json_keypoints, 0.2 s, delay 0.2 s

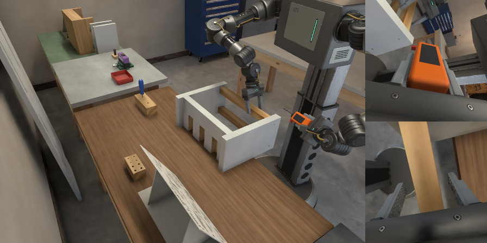R 331 25 181, -6 33 -94, 98 20 0, 71. L 316 327 305, -21 -95 -25, -60 -8 79, 42. Base. Camera 1064 979 937, -27 -76 -59, -94 34 -1
{"right": {"points": [338.4, -14.9, 293.9, 286.0, 15.6, 180.8, 375.6, 33.6, 181.0]}, "left": {"points": [341.1, 441.0, 335.0, 297.7, 325.1, 329.7, 335.0, 329.8, 280.7]}, "base": [0.0, 0.0, 0.000]}

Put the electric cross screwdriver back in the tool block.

{"right": {"points": [350.8, -53.8, 371.1, 298.8, -24.7, 257.4, 387.7, -3.7, 258.8]}, "left": {"points": [387.0, 408.3, 441.4, 326.1, 311.0, 397.9, 370.6, 308.6, 371.6]}, "base": [-0.2, 0.0, 0.000]}
